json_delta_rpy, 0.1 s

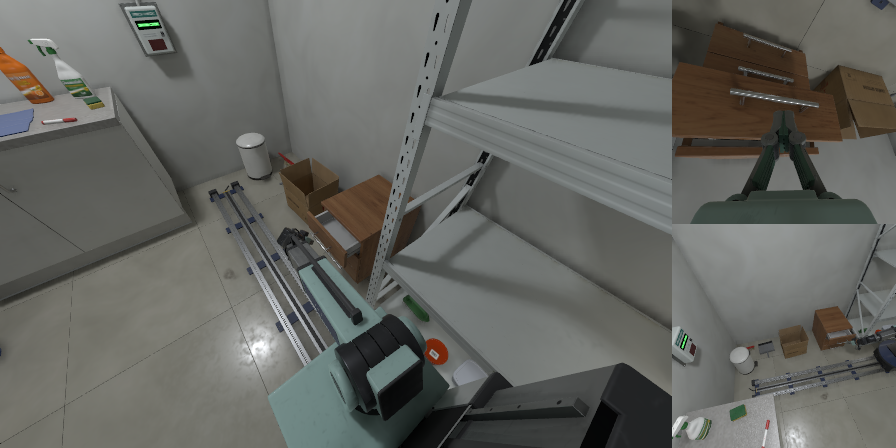R 657 -182 443, 25 -56 -79, 92 40 0, 0. Base. Camera 19 124 1350, 54 -39 -74, -59 -81 0

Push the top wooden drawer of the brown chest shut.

{"arm": {"position": {"x": 0.0, "y": -6.6, "z": -3.1}}}
